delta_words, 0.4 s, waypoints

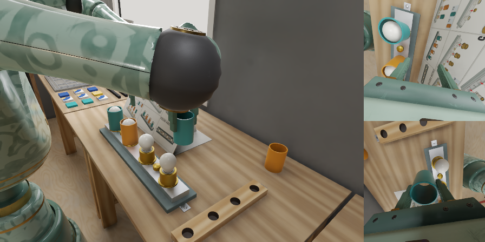R 12 305 551, 1 100 1, -80 2 -60, 57. L -137 346 800, 0 100 0, 80 0 60, 71. Base. Camera 1298, 1 48 88, 100 -2 0

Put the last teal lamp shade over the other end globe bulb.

R left 17 up 20 near 22 tipaway 0 close 5 L right 0 tipaway 0 B500500500
